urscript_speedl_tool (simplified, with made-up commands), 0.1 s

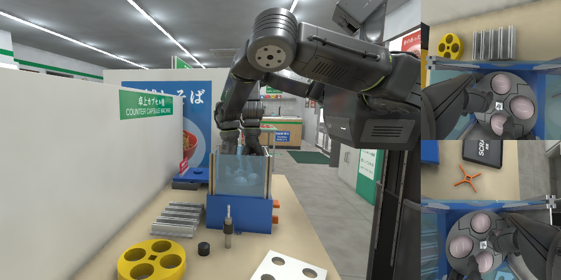R 114 210 770, -49 75 -44, 64 65 40, 53, tips 17 56 93, 21 119 84, 4 123 92, -8 32 50, -18 32 45. L 92 212 754, 57 75 33, 58 -65 49, 49, tips 17 -55 93, 20 -115 88, 3 -119 95, -8 -32 49, -18 -31 46. Base. Camera 1142, 0 14 99, 100 -1 0

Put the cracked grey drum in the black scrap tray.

right: speedl(in_tool([0.000, 0.000, 0.000, 0.00, 0.00, 0.00]), a=5)
right: rq_move(107)
right: set_thumb([0.000, 0.000, 0.000])
right: set_index([-0.007, -0.015, 0.016])
right: set_middle([-0.012, -0.008, -0.002])
right: set_ring([0.000, 0.000, 0.000])
right: set_little([0.000, 0.000, 0.000])
left: speedl(in_tool([0.000, 0.000, 0.000, 0.00, 0.00, 0.00]), a=5)
left: rq_move(145)
left: set_thumb([0.000, 0.000, 0.000])
left: set_index([0.000, 0.000, 0.000])
left: set_middle([0.000, 0.000, 0.000])
left: set_ring([0.000, 0.000, 0.000])
left: set_little([0.000, 0.000, 0.000])
set_base([0.000, 0.000, 0.00])
